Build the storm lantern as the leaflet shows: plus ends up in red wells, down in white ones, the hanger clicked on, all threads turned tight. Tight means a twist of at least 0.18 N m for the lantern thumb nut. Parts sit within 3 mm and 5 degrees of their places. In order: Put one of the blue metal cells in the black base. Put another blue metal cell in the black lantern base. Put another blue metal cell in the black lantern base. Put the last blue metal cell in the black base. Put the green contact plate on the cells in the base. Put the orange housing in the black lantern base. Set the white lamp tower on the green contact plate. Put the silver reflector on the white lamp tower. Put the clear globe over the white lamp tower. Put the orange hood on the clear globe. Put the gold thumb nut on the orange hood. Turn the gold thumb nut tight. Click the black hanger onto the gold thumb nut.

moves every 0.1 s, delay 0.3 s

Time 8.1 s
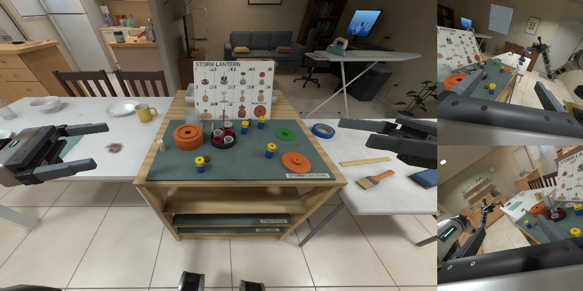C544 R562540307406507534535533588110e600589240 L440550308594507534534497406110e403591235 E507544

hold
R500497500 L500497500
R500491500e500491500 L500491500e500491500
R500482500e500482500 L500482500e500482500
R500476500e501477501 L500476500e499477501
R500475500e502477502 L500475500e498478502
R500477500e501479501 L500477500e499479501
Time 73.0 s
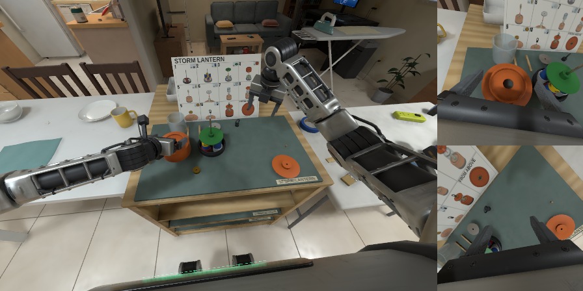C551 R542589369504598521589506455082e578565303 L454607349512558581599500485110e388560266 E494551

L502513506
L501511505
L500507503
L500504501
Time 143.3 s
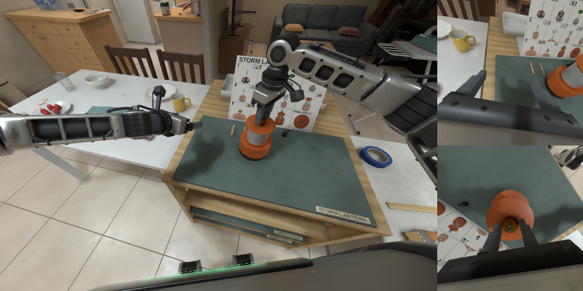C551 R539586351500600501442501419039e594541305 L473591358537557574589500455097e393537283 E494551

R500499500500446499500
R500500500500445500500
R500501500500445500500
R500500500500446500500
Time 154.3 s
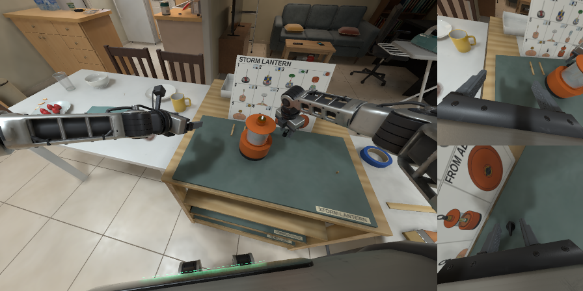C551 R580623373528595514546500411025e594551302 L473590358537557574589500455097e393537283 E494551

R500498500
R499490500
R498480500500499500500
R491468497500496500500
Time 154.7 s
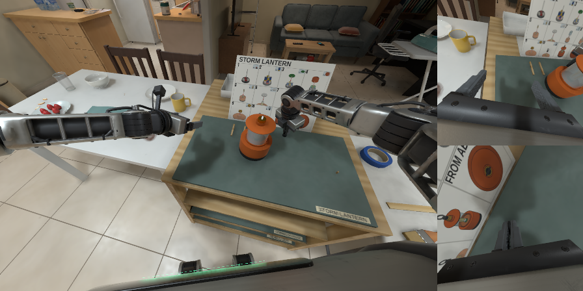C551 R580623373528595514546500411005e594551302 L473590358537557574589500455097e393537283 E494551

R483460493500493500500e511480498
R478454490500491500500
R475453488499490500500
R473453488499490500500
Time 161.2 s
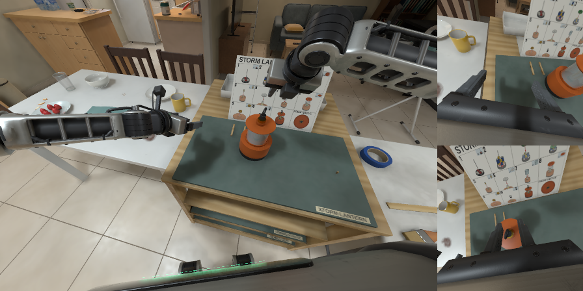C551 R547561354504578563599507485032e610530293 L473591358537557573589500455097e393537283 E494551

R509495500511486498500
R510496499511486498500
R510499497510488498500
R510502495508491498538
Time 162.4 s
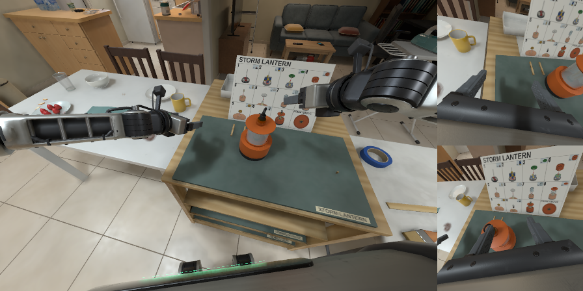C551 R560563344491565576600504508070e627530265 L473590358537557574589500455097e393537283 E494551

R506503487493510501500
R504502492495506500500
R502501496497503500500
hold
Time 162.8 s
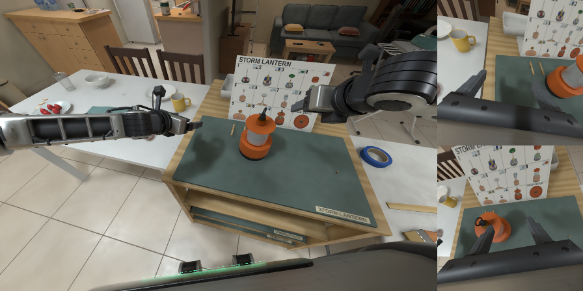C551 R564565337503574567599506489070e626530267 L473591358537557574589500455097e393537283 E494551

R500500499500501500500
hold
hold
hold
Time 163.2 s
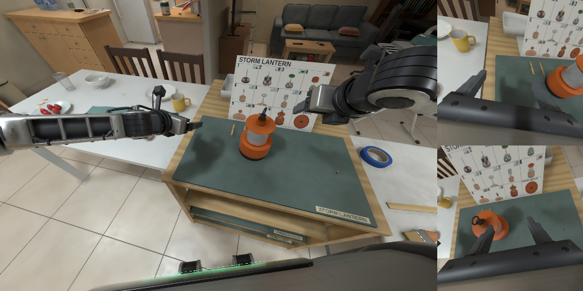C551 R564565336505576565599506486070e626529267 L473591358537557574589500455097e393537283 E494551

hold
hold
hold
hold
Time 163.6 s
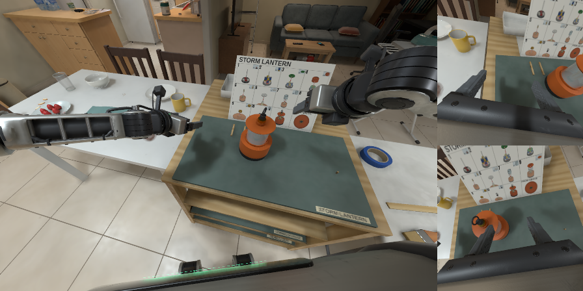C551 R564565336505576565599506485070e626529267 L473591358537557574589500455097e393537283 E494551

hold
hold
hold
hold
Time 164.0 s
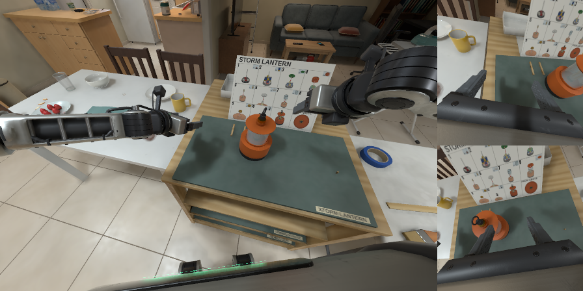C551 R564565336505576565599506485070e626529267 L473591358537557574589500455097e393537283 E494551

done
